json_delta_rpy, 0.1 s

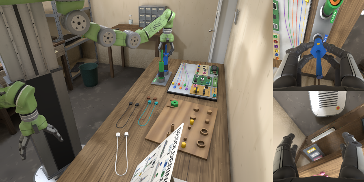R 272 -145 842, 0 0 -100, 9 100 0, 126, tips 18 -74 147, 18 74 147, -18 74 147, -18 -74 147. L 180 789 967, 0 0 -100, -76 -65 0, 21, tips 19 18 146, 18 -19 146, -18 -18 145, -18 17 146. Base. Camera 959 -232 1427, -63 58 -51, 69 72 -3

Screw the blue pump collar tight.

{"left": {"rotation": {"roll": 0.0, "pitch": 0.0, "yaw": -11.9}, "grip": 0.04}}
